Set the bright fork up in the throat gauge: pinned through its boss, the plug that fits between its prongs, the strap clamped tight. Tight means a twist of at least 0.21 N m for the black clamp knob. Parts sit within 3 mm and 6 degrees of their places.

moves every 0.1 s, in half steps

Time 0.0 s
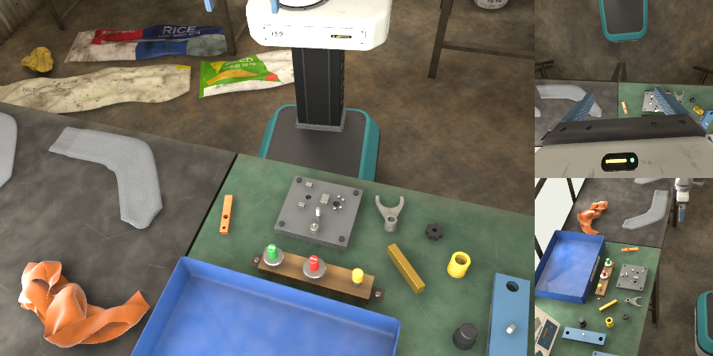C553 R473621437500600500598500479110e498526519

R500500500500500500460
R508506491500500500460
R520514478498500501460
R540528455496498501460
R558544429496496499460
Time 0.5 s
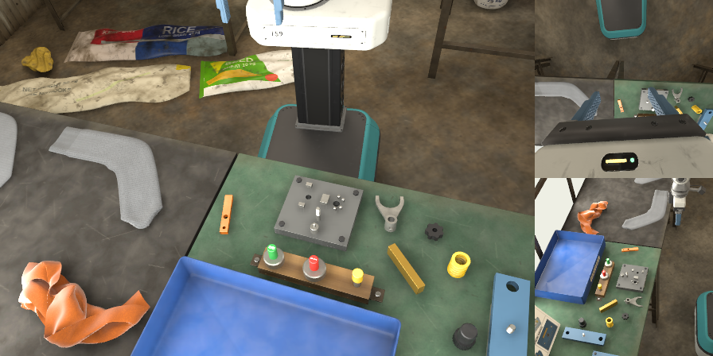C553 R479626431500600499598500480082e497526515

R572554414496496499460
R578560408494496500460
R582560407492496501500
R582560407492496501500
R582560405492496501500
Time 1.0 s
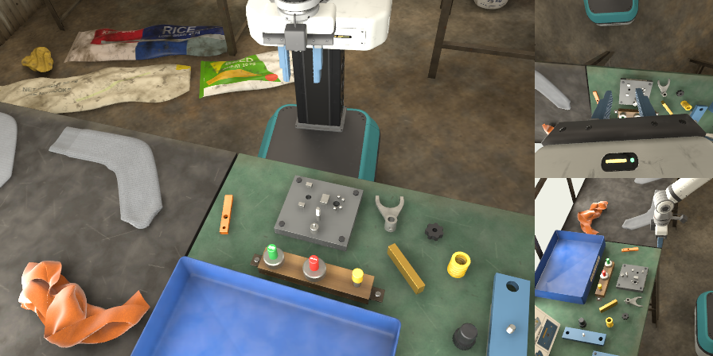C553 R498640409499600495599500483042e498530491

R580560405492496501500
R580558407494498500500
R580558407494498500500
R577562410491496499500
R573566416491496499500
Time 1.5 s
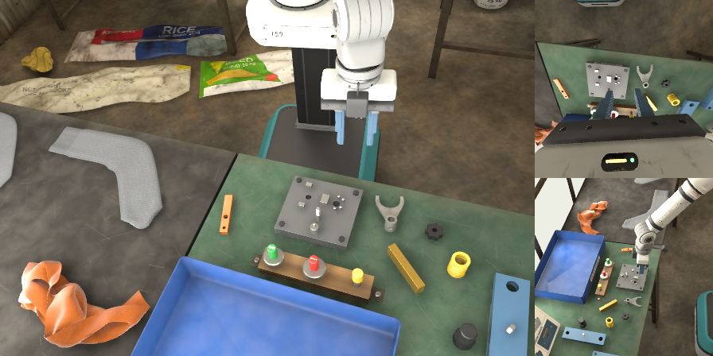C553 R520658383498599488599500486038e507542466

R567570422494496500500
R560574429496498499500
R550582441496498499500
R538588455496498499500
R522580471496498499500
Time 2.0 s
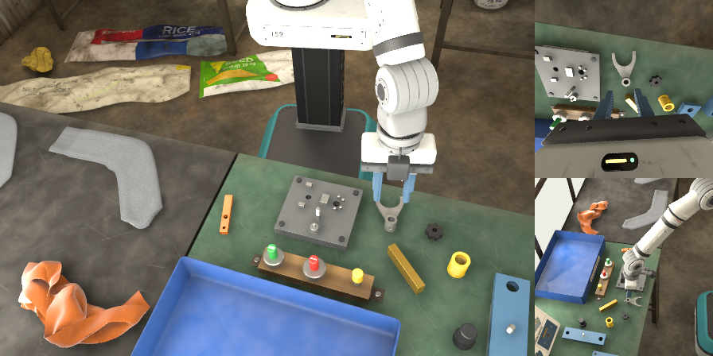C553 R534679368498599486599500489038e516559447

R508564487
R501538497
R500516500
hold
hold
hold
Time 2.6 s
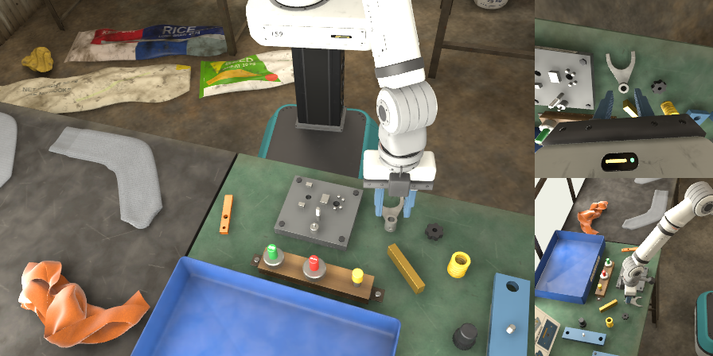C553 R534686367499599485599500489038e518565443

R500502500
R500514500
R499528498
R499536496
R499536496
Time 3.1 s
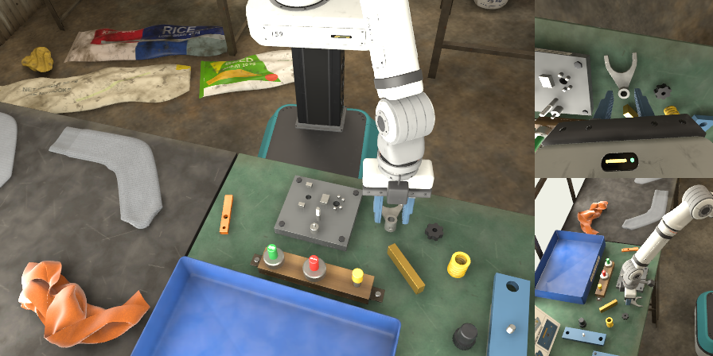C553 R534692367499599485599500489038e518568441

R499522496
hold
hold
R501498502
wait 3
R500500500500498500462
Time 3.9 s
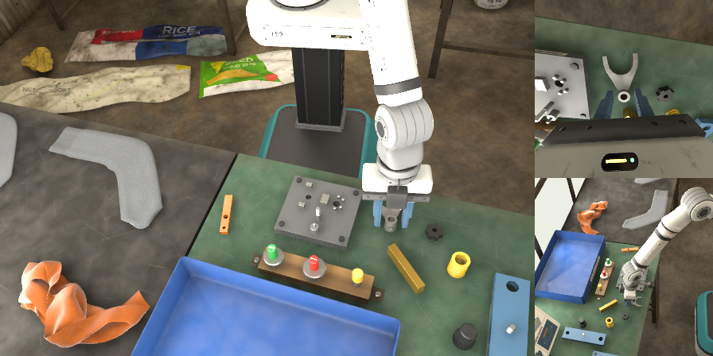C553 R534694366499599484599500489038e518570439

hold
hold
hold
hold
hold
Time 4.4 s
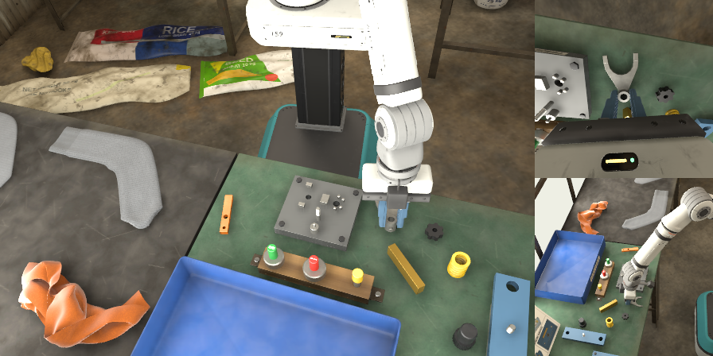C553 R534694366499599484599500490021e518570439

R500490500
R498476501
R495462504503492501500
R488454508503478501500
R477458512504460501500
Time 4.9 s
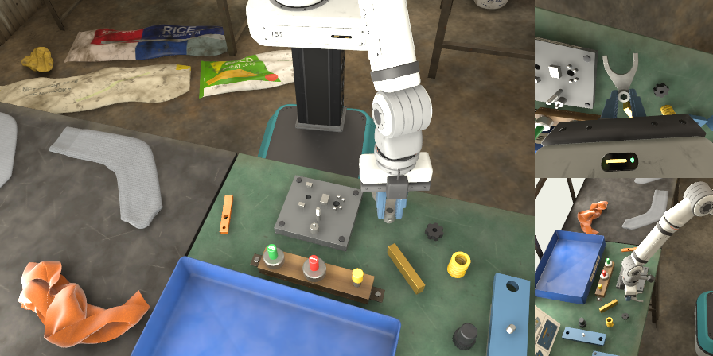C553 R533686367500599486600500500020e517565442

R466470518506444500500
R460484520509436501500
R456492521510432503500
R456496521508430504500
R456498521506430504500
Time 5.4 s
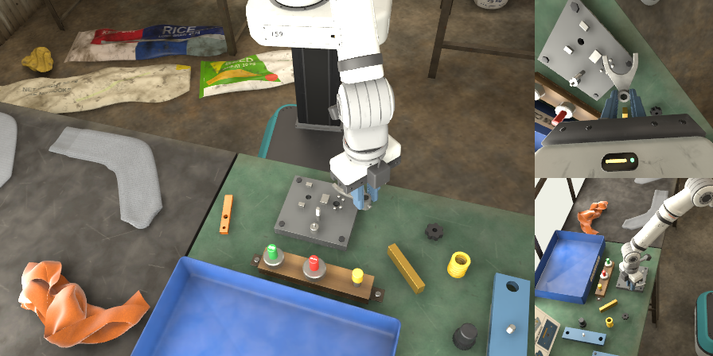C553 R522683372505600494582500557020e509561444

R457500523506430506500
R458500520506432506500
R460500518504438507500
R463502517504446505500
R475506513502460506500
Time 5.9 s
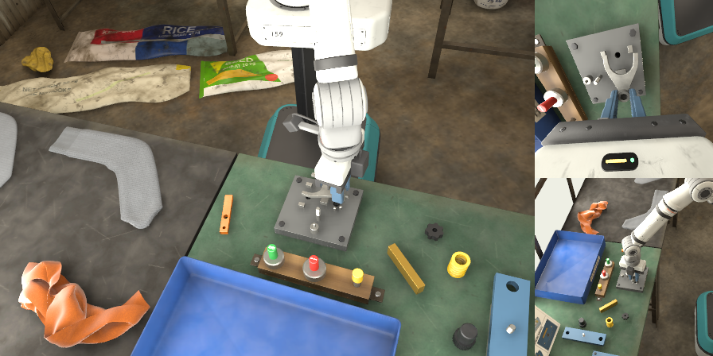C553 R511683377502600500540499592020e505560445

R485510507501478504500
R494508502501490502500
R498506501
hold
hold
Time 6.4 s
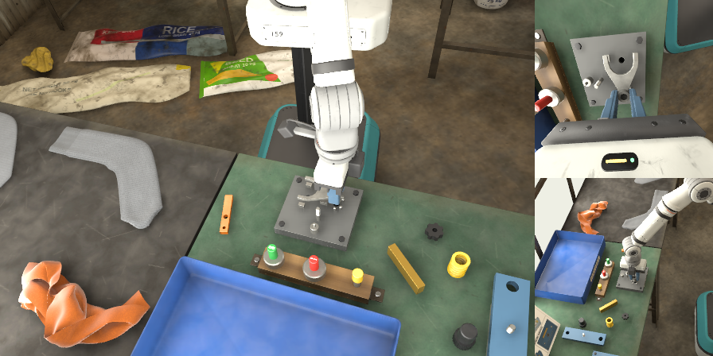C553 R510685378500600500533500594020e504561444

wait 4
R500502500
R500506500
R500508500
R501510502
R501510502
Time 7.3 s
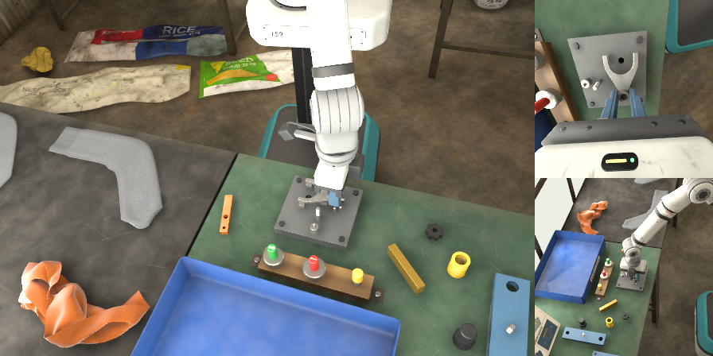C553 R510687378500600500533500594020e504562443

R500510500
R500510500
R500510500
hold
hold
R500502500500500500514
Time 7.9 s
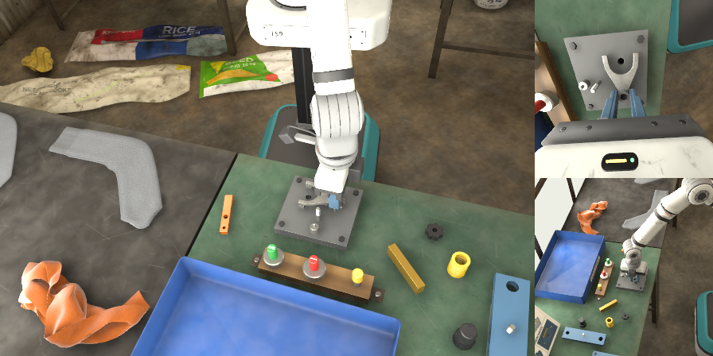C553 R510689378500600500533500594020e504563442

hold
hold
hold
hold
hold
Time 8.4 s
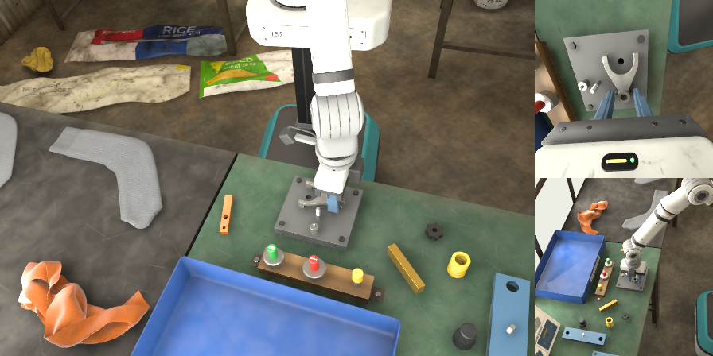C553 R510689378500600500533500594034e504563442

R500494500
R500476500
R502458493500504500500
R504442473500512500500
R507442447500526500500
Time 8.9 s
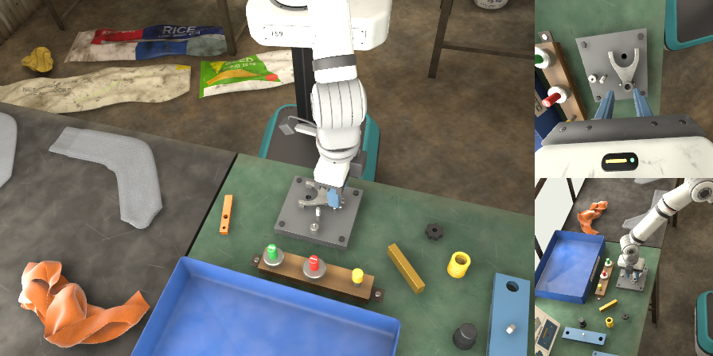C553 R511680374500600500539500592034e504560444

R511460414500542500500
R514482392500552500500
R514496381502558499500
R516500385500558500500
R513502396498552501500
